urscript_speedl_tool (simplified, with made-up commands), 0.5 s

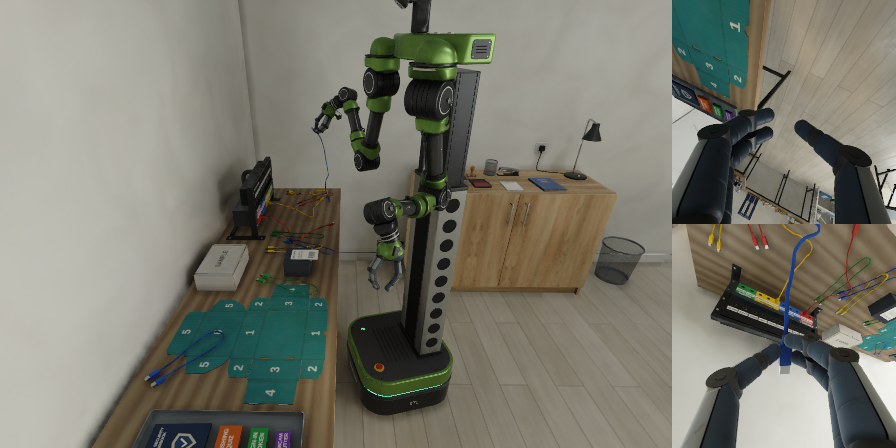R -101 455 1931, -55 82 -17, 49 15 -86, 5, tips 0 -11 145, 12 9 145, -12 14 147. L 141 715 946, -24 88 -41, 93 33 16, 22, tips 0 20 146, 12 -19 147, -12 -19 147. Base. Camera 1706, 0 46 89, 100 1 0

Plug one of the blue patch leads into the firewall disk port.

right: speedl(in_tool([-0.037, 0.005, 0.224, -0.14, 0.22, 0.23]), a=5)
right: rq_move(255)
right: set_thumb([0.000, 0.000, 0.000])
right: set_index([0.000, 0.002, 0.001])
right: set_middle([0.000, 0.000, 0.000])
left: speedl(in_tool([0.000, 0.000, 0.000, 0.00, 0.00, 0.00]), a=5)
left: rq_move(211)
left: set_thumb([0.000, 0.000, 0.000])
left: set_index([0.000, 0.000, 0.000])
left: set_middle([0.000, 0.000, 0.000])
set_base([0.000, 0.000, 0.000])
